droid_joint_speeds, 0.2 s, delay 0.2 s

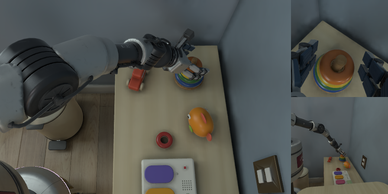R joints -43 97 39 -83 13 -83, 634 481 112, 64 28 -72, 41 -91 0, 87. Torso joints 21. Camera 450 51 879, 2 37 -93, 100 -2 1

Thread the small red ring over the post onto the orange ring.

[-0.03, -0.58, 1.09, -1.69, 0.21, 1.85, 0.28, 0.000]
